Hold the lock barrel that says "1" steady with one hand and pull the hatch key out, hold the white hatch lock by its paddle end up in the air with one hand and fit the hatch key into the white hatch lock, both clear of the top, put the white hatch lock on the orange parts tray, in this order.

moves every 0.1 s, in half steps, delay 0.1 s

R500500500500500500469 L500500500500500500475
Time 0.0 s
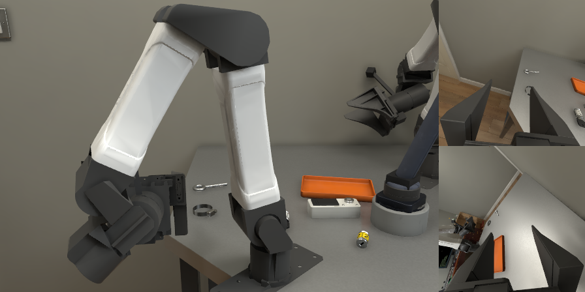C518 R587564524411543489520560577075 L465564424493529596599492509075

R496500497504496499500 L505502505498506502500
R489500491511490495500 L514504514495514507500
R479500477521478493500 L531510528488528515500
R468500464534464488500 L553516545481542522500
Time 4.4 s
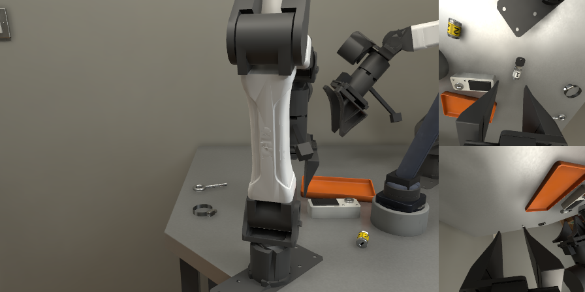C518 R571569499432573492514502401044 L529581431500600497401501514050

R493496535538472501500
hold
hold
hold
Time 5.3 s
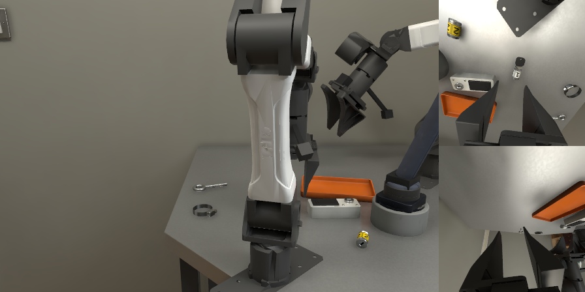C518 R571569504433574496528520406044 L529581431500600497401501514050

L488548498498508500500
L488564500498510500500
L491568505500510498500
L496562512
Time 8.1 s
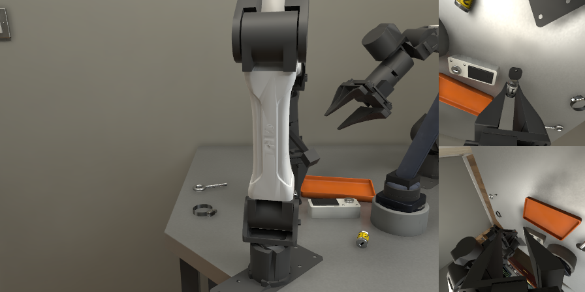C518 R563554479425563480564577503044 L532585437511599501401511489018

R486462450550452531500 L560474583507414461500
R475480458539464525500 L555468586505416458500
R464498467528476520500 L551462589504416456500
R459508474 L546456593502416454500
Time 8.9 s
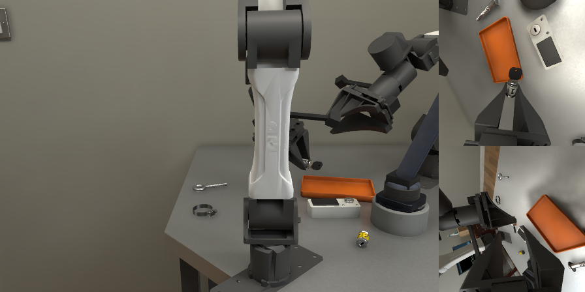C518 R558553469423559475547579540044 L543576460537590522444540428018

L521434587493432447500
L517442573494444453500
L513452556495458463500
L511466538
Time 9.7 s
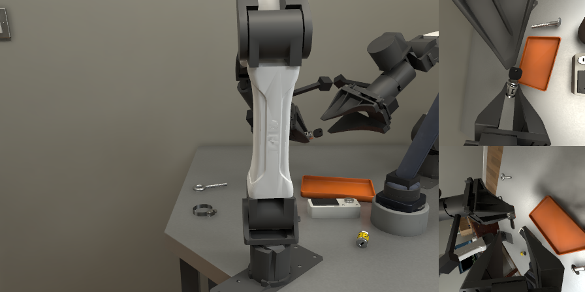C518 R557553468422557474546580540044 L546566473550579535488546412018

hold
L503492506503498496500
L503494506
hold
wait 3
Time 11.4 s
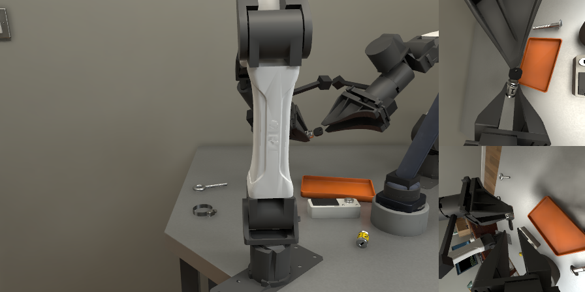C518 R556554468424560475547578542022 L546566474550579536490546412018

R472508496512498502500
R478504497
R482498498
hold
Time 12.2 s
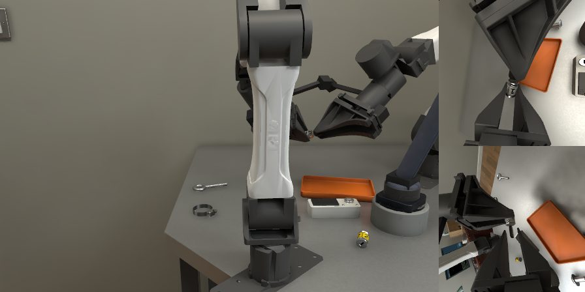C518 R552557467425563478548574547022 L546566474550579536490546412018

hold
hold
R496494501501500504478
hold
hold
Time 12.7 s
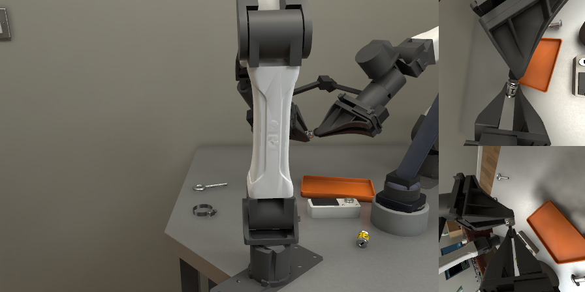C518 R552557467425563478548574547004 L546566474550579536490546412018

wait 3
R498494498502500502500 L497498508502498500500
R499496496500498502500 L492502511503496504500
R503498494500496500500 L486506514503494508500
R505500493498496498500 L482510516503492510500
R511500489496496497500 L478510517504492513500
R515502490
R519500490496498497500
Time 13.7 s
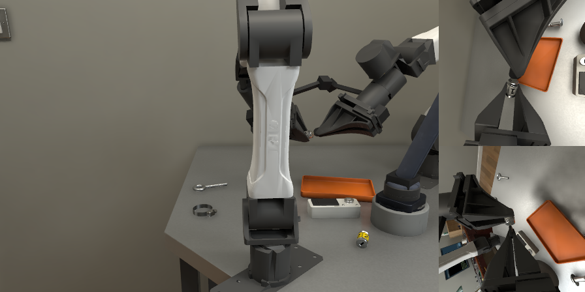C518 R552557466426563477548574548004 L545566474549579536490546412018

R519498490 L486504512503494508500
R519496492498500498500 L492502511503496504500
R519492492498502498500 L497496508502498502500
R519490494 L503494506502500498500
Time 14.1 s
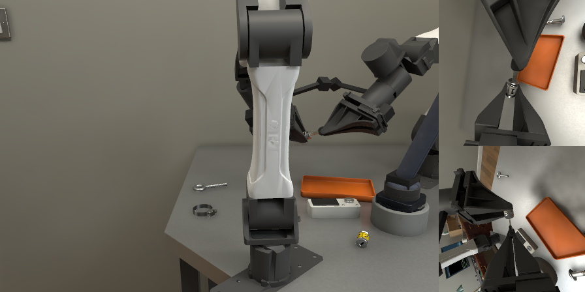C518 R555557465426563476548574547004 L544567474547580537490546412018

R521490495500504500500 L506490503503500496500
R520490499 L510490501501502492500
R522492503500506500500 L512488500
R519494507 L512488500501502490500
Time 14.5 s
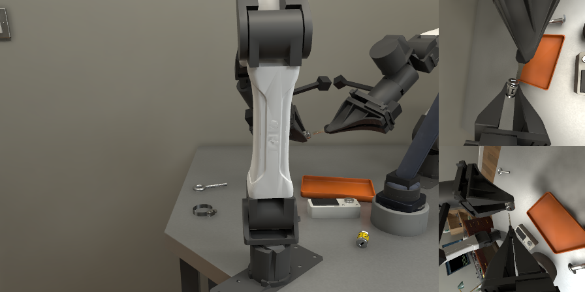C518 R557555463425562475547575547004 L545566474548580536490546412018

R517494506
R513496506
hold
hold
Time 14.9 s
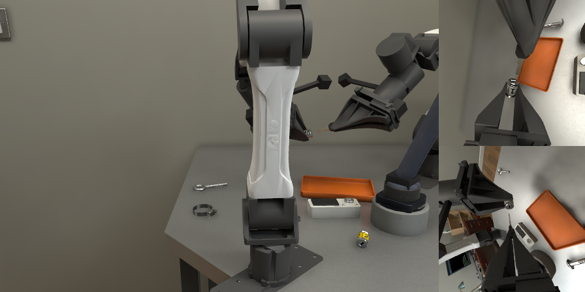C518 R559553463425562476547575546004 L545565474550579536490546412018

hold
hold
hold
R510496501500504500500 L504504488501508504500
R516492498498506500500 L504516472502518512500
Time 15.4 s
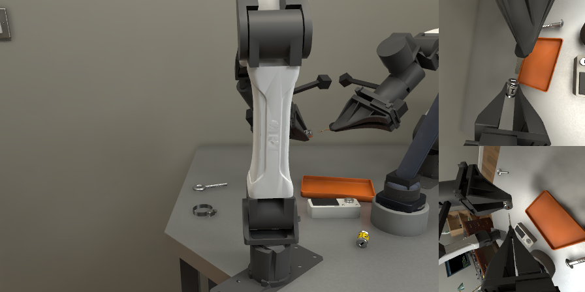C518 R560554463425562477548575546004 L546565474550579536490547412018

R522490499490516497500 L500532452505534525500
R521490509483530494500 L497546431505548537500
R514494520471548490500 L489556416506562545500
R506498531461562489500 L482560409507570551500
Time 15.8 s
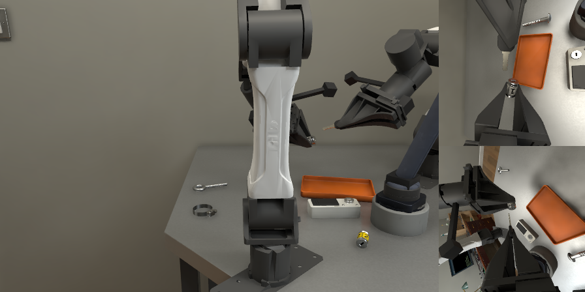C518 R562552461425561476550577541004 L547569469547582531474547415018

R499500536453572488500 L474560404507576551500
R497500536447576489500 L466556403505580551500
R496500532444576493500 L458550404504582549500
R496500528446572495500 L452546407502584547500
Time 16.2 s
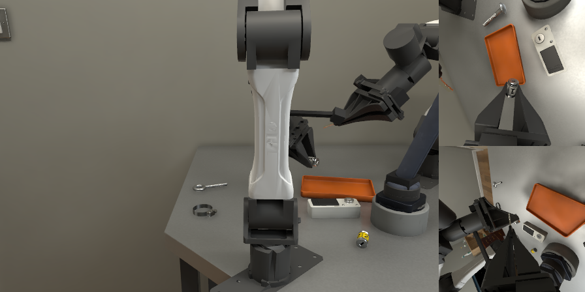C518 R561551464423562486561579509004 L545577456537591520439540432018

R499502522456562498500 L448540408498586546500
R502502516466548498500 L443536410496586544500
R502502512478532499500 L439530415495588542500
L432526418491588539500
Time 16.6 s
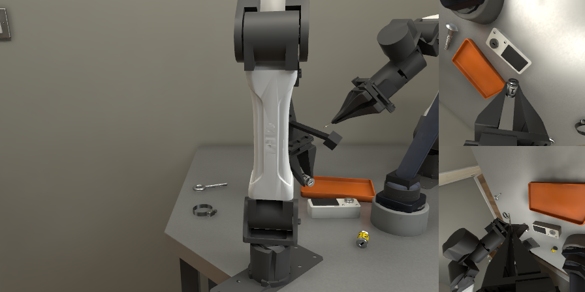C518 R561551466421561495560576477004 L540582445523597509412525460018

L429520424489588537500
L428516432488586533500
L437524445490576529500
L449536461491562523500
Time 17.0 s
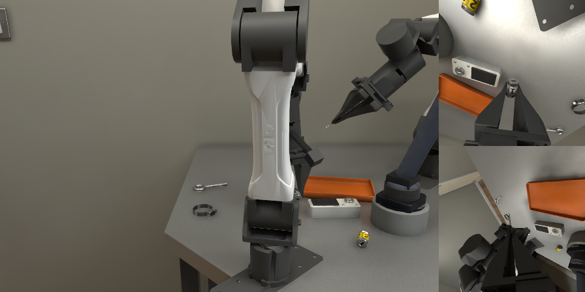C518 R561551467421561496559575471004 L532586435509600499400509497018

R501500504500504500500 L463546475494544515500
L477550491
L488542502
R503498506 L495530509
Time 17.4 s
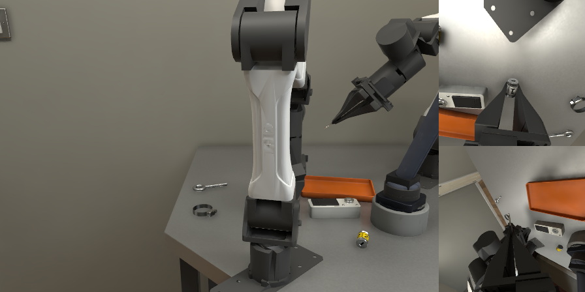C518 R561551467421561496559575470004 L526592429500600492401502517018

hold
hold
hold
hold
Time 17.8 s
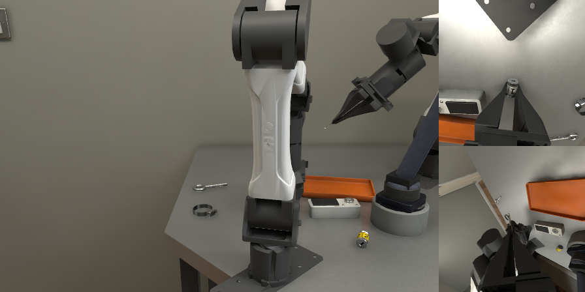C518 R561551467421561496559575470004 L526594430500600494402502519018

L497502504502502502540
R501498504 L497502504502502502540
L497502504502502502535
hold
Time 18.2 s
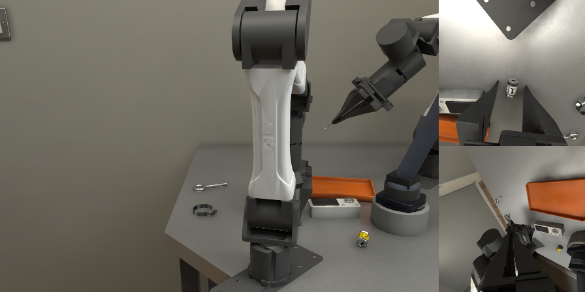C518 R561551467421561496559575470004 L526594430500600494402501519058

hold
L498500500
L498494500500502502500
L498478500
L500458502500498500500
L504444499496488497500
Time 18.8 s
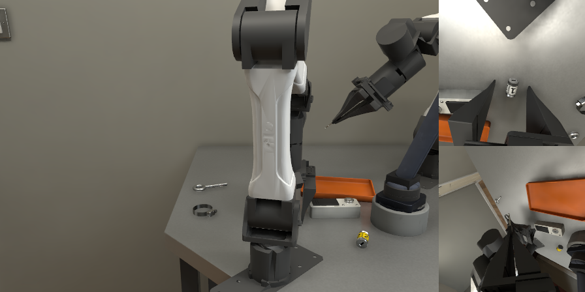C518 R561551467421561496559575470004 L526594430500600494402501519062

L511442489493474493500
L523458479485454488500
L532476474482438484500
L541492477481424479500
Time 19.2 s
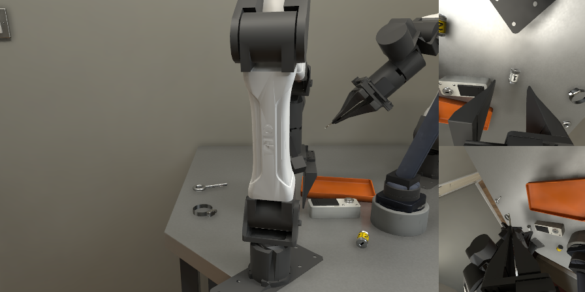C518 R561551467421561496559575470004 L527587432502600496401503512062

L548498486481416477500
L551498495481412475500
L554496503479412475500
L553492509479412475500
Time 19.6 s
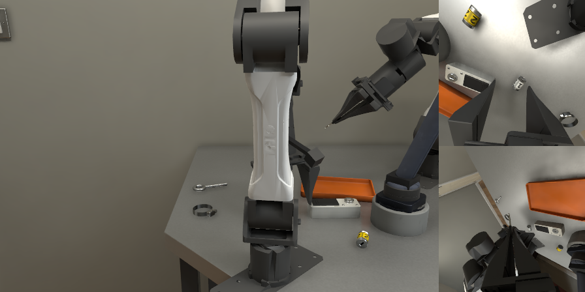C518 R561551467421561496559575470004 L531586429513599489403511477062

L551490515477412475500
L548488520475412477500
L545486526473412476500
L542486530471412476500
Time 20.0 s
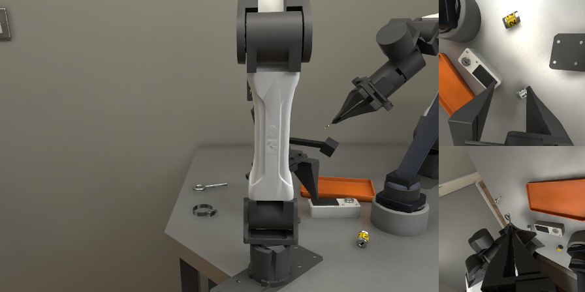C518 R561551467421561496559575470004 L537585430528595488421515441062

L538484533469412476500
L533482537467414473500
L531480540465414473500
L527478540465418473500
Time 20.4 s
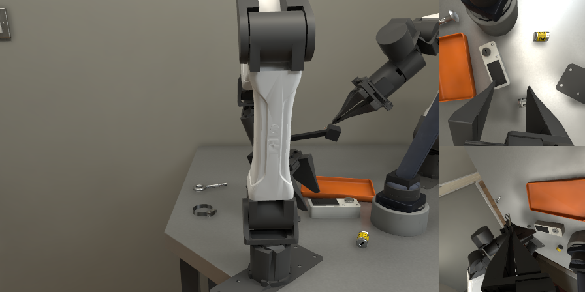C518 R561551467421561496559575470004 L541584433542590489452511413062

L523478541465424475500
L518482535471438478500
L512486528478454483500
L510490519485470488500
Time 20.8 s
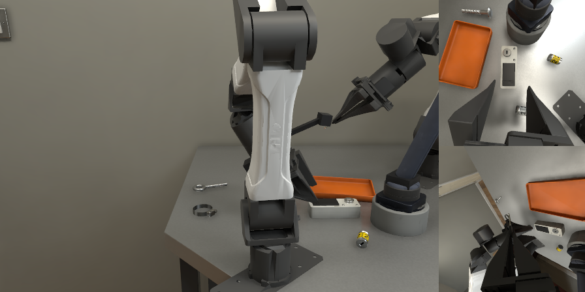C518 R561551467421561496559575470004 L544582437554584492485500401062

hold
hold
hold
hold
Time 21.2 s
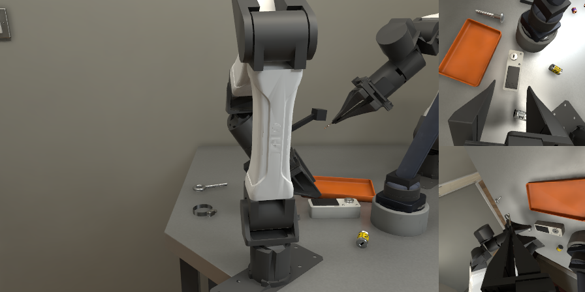C518 R561551467421561496559575470004 L544581439558581494497495400062

hold
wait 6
L506508503
L512520502
L518538502498496498500
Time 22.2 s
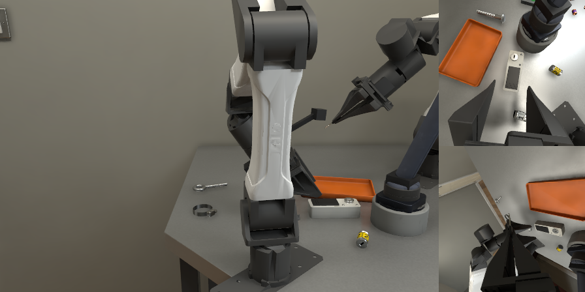C518 R561551467421561496559575470004 L545581439559581493497494400062

L522552505498496498500
L521558509
L519554513
L514542516
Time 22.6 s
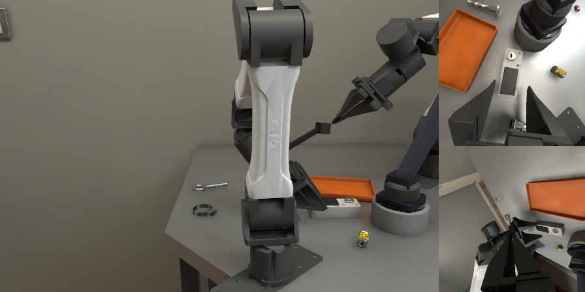C518 R561551467421561496559575470004 L548588437559580490497490401062

L510528515
hold
L504506513
hold
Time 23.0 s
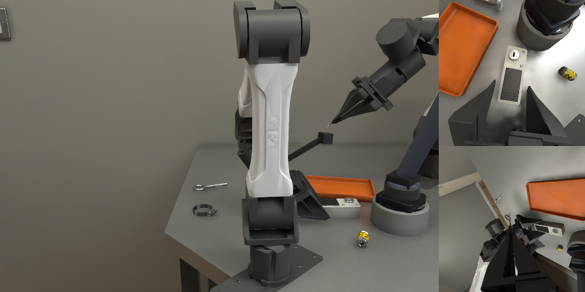C518 R561551467421561496559575470004 L549593438559580492498492400063

L503502508
hold
L503502508502498498460
L501502508504498499460
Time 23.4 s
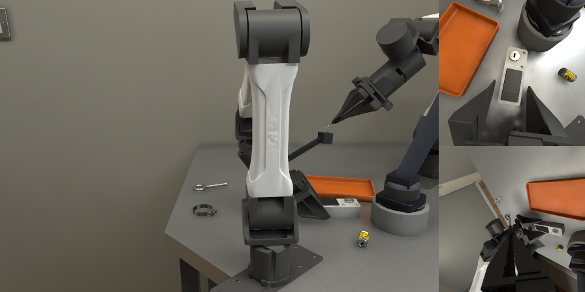C518 R561551467421561496559575470004 L549593438559580492498491400060

L501502508504500499460
L501502506504500501490
L501502506504500501490
L501502506504500501490
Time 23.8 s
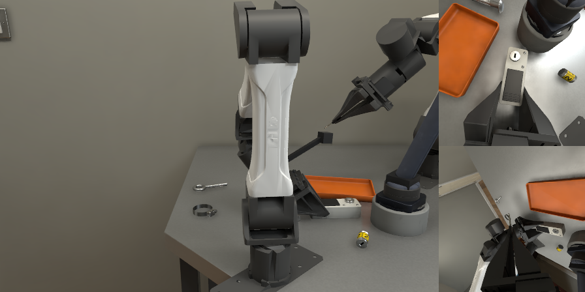C518 R561551467421561496559575470004 L549593438560580492499491400037

hold
hold
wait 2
R501498506496510499500 L499496506
R499494506488518500500 L499488506
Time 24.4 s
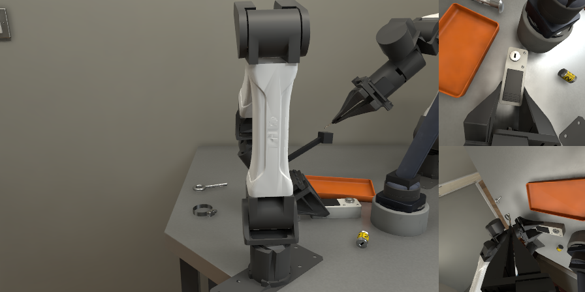C518 R561551467421561496559575470004 L549593438560580492499491400037

R495488505477534503500 L499472508
R493482505465548505500 L496458514504498501500
R491480505457560508500 L492450533509496505500
R489478505448568511500 L482448560517490510500
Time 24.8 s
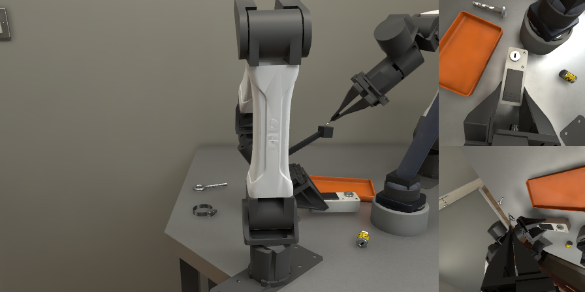C518 R560549467420560500554572456004 L549589441559581496499495400037

R487478504446572515500 L471454599530484516500
R486478502443572517500 L460456636542476522500
R484484502445568519500 L451454657551470523500
R481496506451558518500 L448446667557466524500
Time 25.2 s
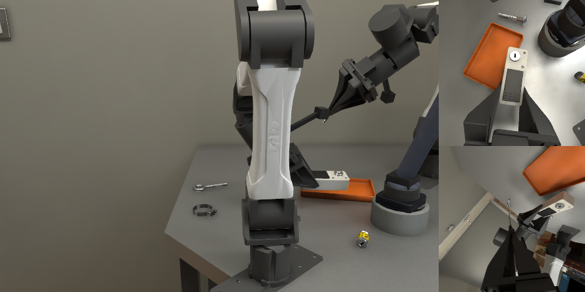C518 R557545466418556510532560427004 L545582454553584511505509401037

R482516516464542513500 L448442652554468519500
R483532522 L455444629547472514500
R485534518 L466456592533480510500
R487526510 L480470558
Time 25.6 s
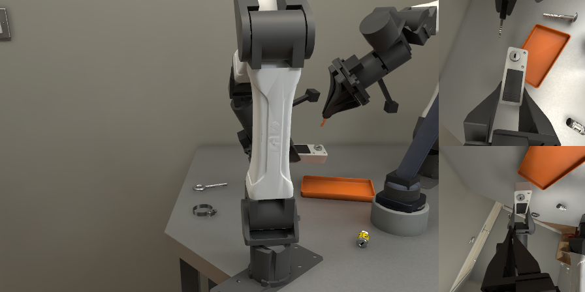C518 R555548469419555519513549414004 L539574473542583537516534407037

R486512500
hold
L496494512504496499500
hold
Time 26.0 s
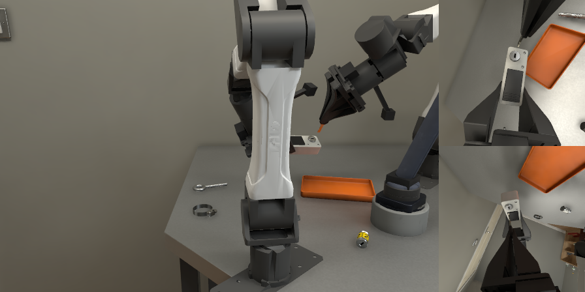C518 R554551470418554520510547412004 L537572478539582543518539410037

R495498493498498502500
R497498496
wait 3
R494498497496498501500
R492500501494498501500
R490500501
